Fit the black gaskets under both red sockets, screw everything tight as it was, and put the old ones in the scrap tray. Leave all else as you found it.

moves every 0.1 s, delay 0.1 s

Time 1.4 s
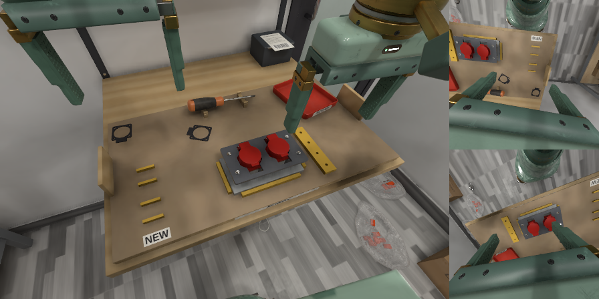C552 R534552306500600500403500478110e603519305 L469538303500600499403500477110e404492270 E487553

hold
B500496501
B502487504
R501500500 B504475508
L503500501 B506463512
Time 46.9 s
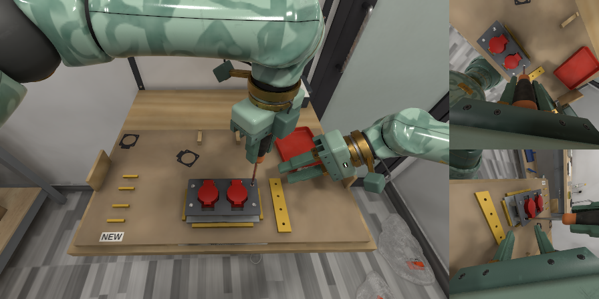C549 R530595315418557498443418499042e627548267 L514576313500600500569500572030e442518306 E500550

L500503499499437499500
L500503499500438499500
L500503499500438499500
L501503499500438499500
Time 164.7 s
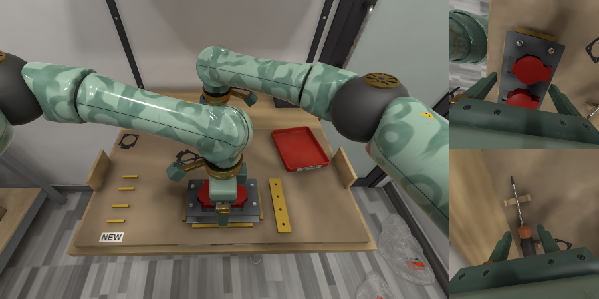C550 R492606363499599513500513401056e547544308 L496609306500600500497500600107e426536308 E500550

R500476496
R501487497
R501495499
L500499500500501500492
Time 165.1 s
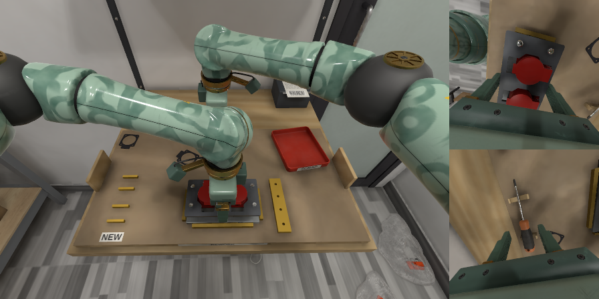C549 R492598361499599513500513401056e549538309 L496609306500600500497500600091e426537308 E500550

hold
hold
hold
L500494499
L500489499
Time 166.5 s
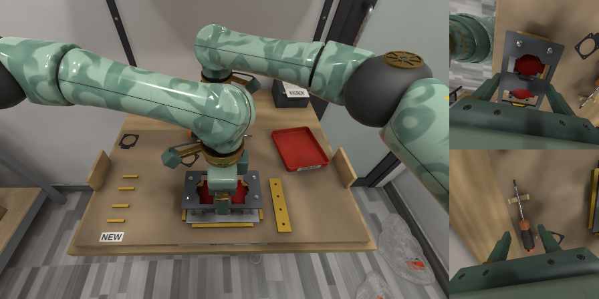C550 R492598362499599513500513401056e549538309 L496599306500600500498500600091e425529307 E500550

L475498502500481500500
L463498502500473499500
L457498502500470500500e460495488
L455498503500468501500e458494485
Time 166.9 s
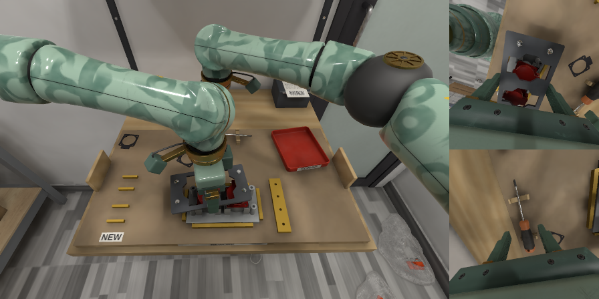C549 R492598362499599513500513401056e549538309 L485599307500600500469500595091e412527304 E500550

L454498503500467501500e460492482
L454498503500467500500
L454498503500468500500
L454498503500468501500
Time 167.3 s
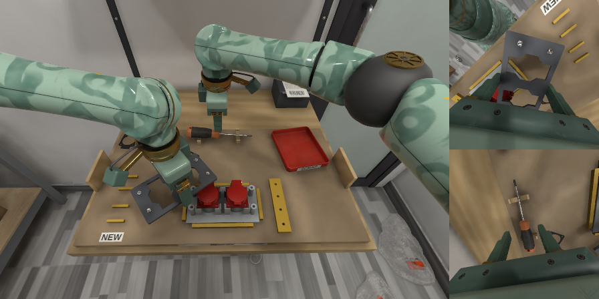C549 R492598362499599513500513401056e549538309 L468598308500600500433500574091e399524297 E500550

L455498502499467501500
L455498502499467501500
L456499503500468501500
L460505503500472501500
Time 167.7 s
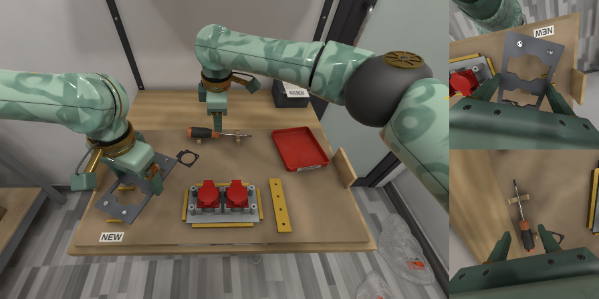C549 R492598362499599513500513401056e549538309 L446598310500600499404500528091e380523282 E500550

L466512502500477501500
L478520501500485501500
L489525500501492500500
L497526500501497500500
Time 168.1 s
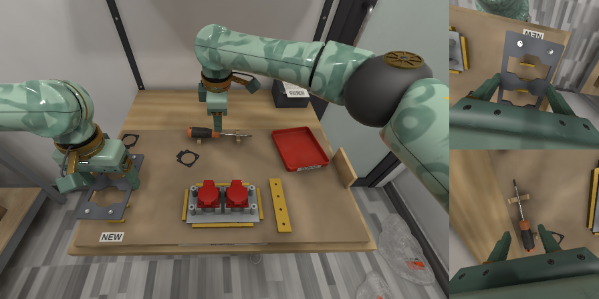C549 R492598362499599513500513401056e549538309 L434604311499600499400499499091e375528277 E500550

L500523500
L500514499
L500504499
L500499499500500500500
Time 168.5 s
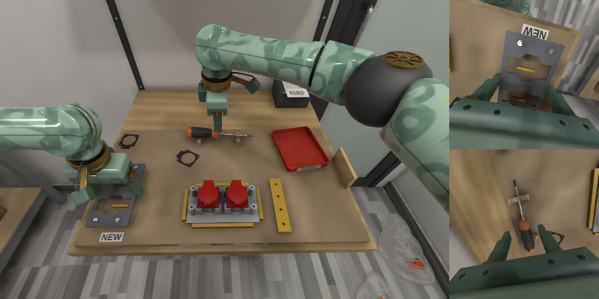C550 R492598362499599513500513401056e549538309 L434612311499600500400499498091e375531277 E500550

hold
hold
L501505501
L501510501
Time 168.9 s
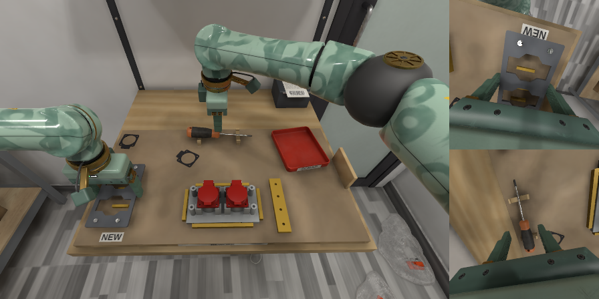C549 R492598362499599513500513401056e549538309 L434612311499600500400499498091e375531277 E500550

L501511500
L501508500
L500507499
L500506499
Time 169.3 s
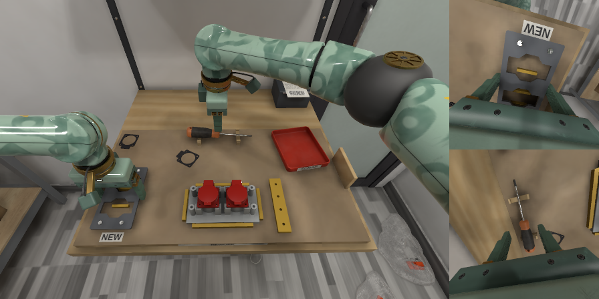C549 R492598362499599513500513401056e549538309 L434617311499600499400499498091e376534279 E500550

hold
hold
R503499488495508504494 L500501500500500500515
R506498474490517510483 L500498500
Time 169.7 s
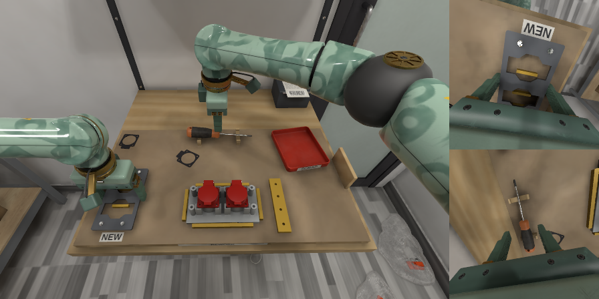C549 R492598361499599513499513401056e549538309 L434618311499600499400499498094e376534279 E500550

R510496461484526516500 L501487500
R512495451479533521471 L501475499
R513493445476537523500 L501470499
R512492444475539524475e571511482 L502472499500500500488
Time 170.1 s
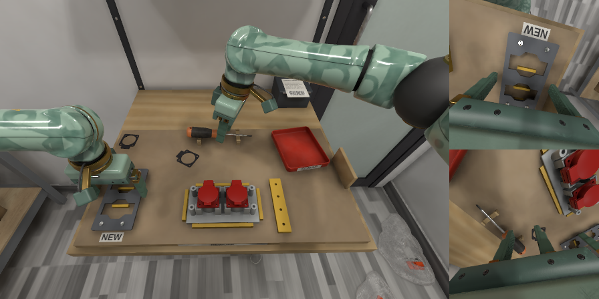C549 R497596341471595491455478414027e575539308 L434610311499600500400499498106e375530277 E500550

R512491445474540525500e571514474 L510477499
R513491446474539525491 L521481498500500500472
R513490449475538524500 L534479497
R513490453477535523495 L543476496500500500487
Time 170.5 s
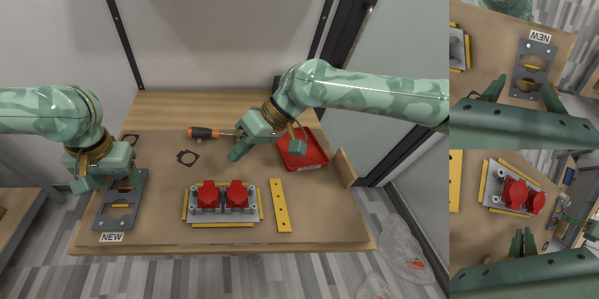C549 R502593322438577487434440456005e597544299 L440602310500600500400500498072e377526279 E500550

R510491462481528519500 L548478495
R507493473486521514500 L551483495
R503496486492511507500 L552490496
R501499495497504503500 L553497495
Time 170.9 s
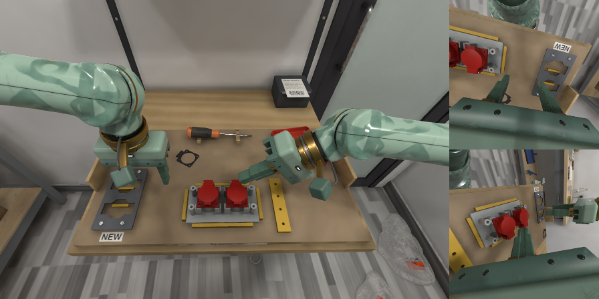C549 R506590309419558498442419497000e616549283 L460594309499600500400499498059e391518291 E500550

R500500499499500501500 L553501495
L551502495
L543501496501500498500
R500499499 L531501497
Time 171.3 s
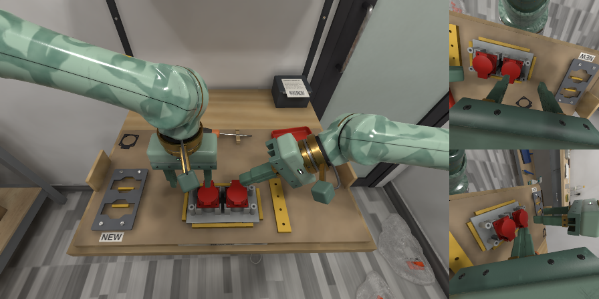C549 R506590308418557498443418499000e617550281 L484594306499600500400499498059e416514302 E500550

L516500498
L505500499
hold
hold
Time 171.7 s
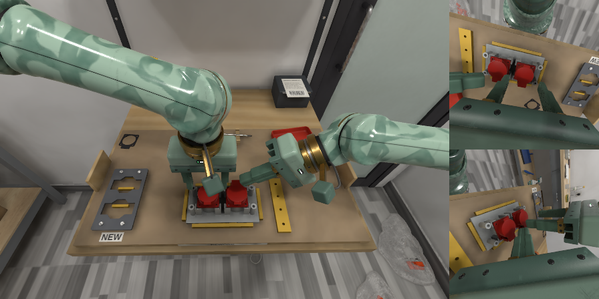C549 R506590308418557498443418499000e617550281 L488594306500600500400500498059e420514303 E500550

hold
hold
R500500500
R500501500 L499499501
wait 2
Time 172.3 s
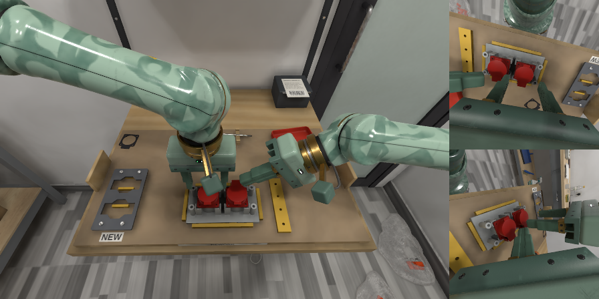C549 R506591308418557498443418499000e617550281 L488594306500600500400500498059e420515303 E500550

L500500499
hold
R497505499 L500505499500500500496
R492515499 L500514499
R490521499 L500520499
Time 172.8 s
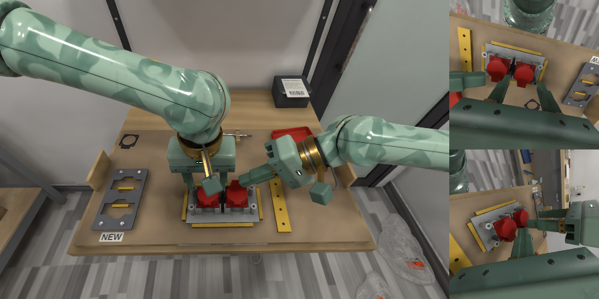C549 R505592308418557498443418499000e617550281 L488596306500600500400500498055e420515304 E500550

R491519499 L500520499
R495515499 L500518499
R498512499 L500517499
R500511500 L500513499
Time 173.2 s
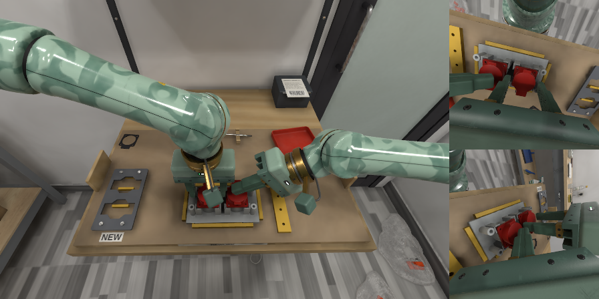C549 R502600308418557498443418499000e614555283 L488604306500600500400500498055e421521305 E500550

R500511500 L500506500
R500511499
R500512500
L499500501500500500460
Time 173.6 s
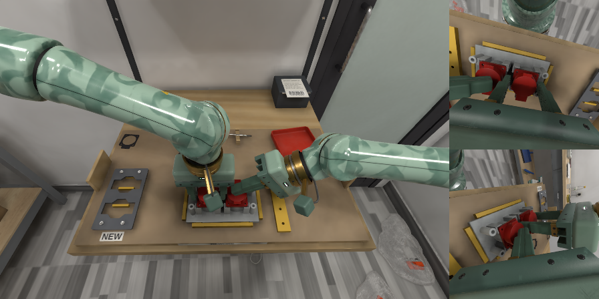C549 R502601308417555498445417498000e614557283 L488607307500600500400500498055e421523306 E500550

L499500500500500500460
L500500501500500500460
L500500501500500500490
L500500501500500500490
L500500501500500500490
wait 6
L500500502
hold
hold
L500496502
